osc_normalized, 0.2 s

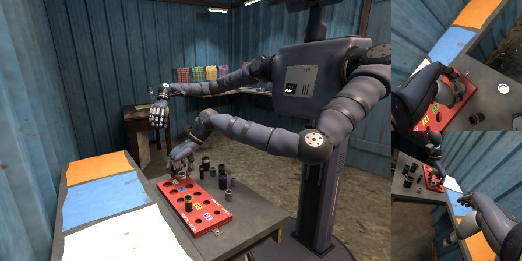R 527 -407 952, 20 28 -94, 53 77 34, 96, tips 15 -12 123, 21 106 124, 4 106 125, -13 107 122, -28 104 102. L 576 -118 842, 0 0 -100, -94 34 0, 24, tips 14 -27 124, 24 -65 125, 6 -66 125, -10 -43 56, -22 -41 51. Base. Camera 850 501 1207, -46 -84 -29, -87 50 -5

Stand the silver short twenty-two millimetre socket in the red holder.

[0.000, 0.000, 0.000, 0.000, 0.000, 0.000, -1.00, 0.000, 0.000, 0.000, 0.000, 0.000, 0.000, 0.000, 0.000, 0.000, 0.000, 0.000, 0.000, 0.000, 0.000, 0.000, -0.001, 0.005, -0.018, 0.000, 0.000, 0.000, 0.81, 0.000, 0.000, 0.000, 0.000, 0.000, 0.000, 0.000, 0.000, 0.000, 0.000, 0.000, 0.000, 0.000, 0.000, 0.000, 0.000, 0.000, 0.000]
